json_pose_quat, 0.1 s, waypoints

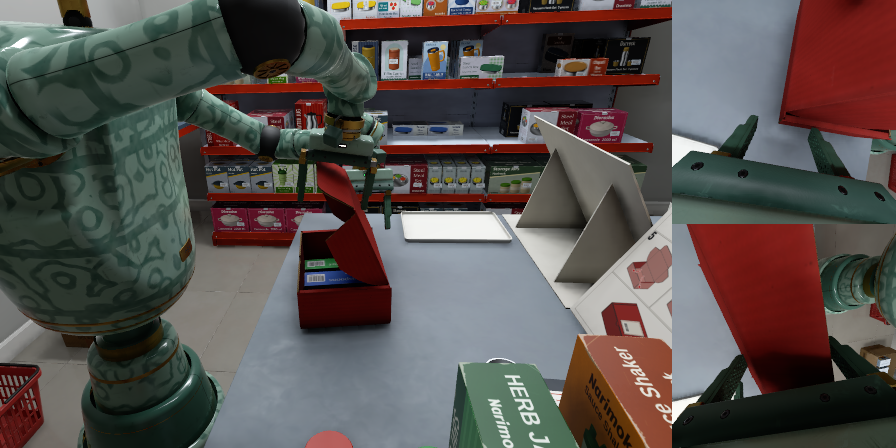R 430 30 1029, -17 0 -99, -99 1 17, 108. L 508 137 924, 0 -51 -86, -100 0 0, 70. Base. Camera 428 -683 1301, 1 91 -41, 100 -2 -3
{"right": {"position": [0.430, 0.030, 1.029], "rotation": [0.060, 0.702, -0.707, -0.061], "gripper": 0.108}, "left": {"position": [0.508, 0.137, 0.924], "rotation": [0.190, 0.681, -0.682, 0.187], "gripper": 0.070}, "base": [0.000, 0.000, 0.000]}

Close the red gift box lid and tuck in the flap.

{"right": {"rotation": [0.056, 0.702, -0.708, -0.057]}, "left": {"position": [0.471, 0.132, 0.949]}}
